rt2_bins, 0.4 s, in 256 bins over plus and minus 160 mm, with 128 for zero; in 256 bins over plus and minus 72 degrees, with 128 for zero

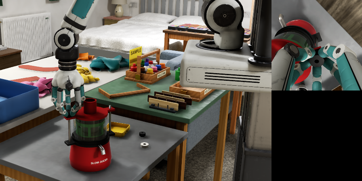R 546 62 220, 0 0 -100, 85 -53 0, 21, tips 0 -19 146, 18 -6 146, 11 15 146, -10 15 146, -18 -6 146. Base. Camera 100 1291 712, 16 -94 -31, -98 -18 3

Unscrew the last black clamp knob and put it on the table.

0 128 128 128 128 128 207 246 128 128 128 128 128 128 128 128 128 128 128 128 128 128 128 128 128 128
